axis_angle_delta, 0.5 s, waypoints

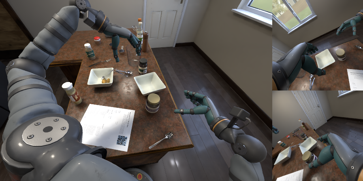R 437 50 1096, -2 90 -44, 100 3 1, 96, tips 15 -11 123, 21 103 125, 4 105 125, -12 105 122, -28 103 103. L 428 331 1208, 3 -22 -98, -81 56 -15, 82, tips 15 2 124, 21 -96 125, 4 -96 125, -12 -96 122, -27 -94 108. Camera 116 50 1470, 51 39 -76, 61 -80 0

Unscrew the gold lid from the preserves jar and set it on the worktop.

right position: -0.4 3.4 -7.5; rotation: 0.98 0.03 -0.19 9.0; thumb: 0.0 0.0 0.0; index: 0.0 0.2 0.0; middle: 0.0 0.0 0.0; little: 0.0 0.0 0.0
left position: 1.4 -5.6 -6.3; rotation: 0.21 -0.09 -0.97 34.6; gripper: 8.3; thumb: 0.0 0.0 0.0; index: 0.0 0.0 0.0; ring: 0.0 0.0 0.0; little: -0.1 -0.3 -0.2
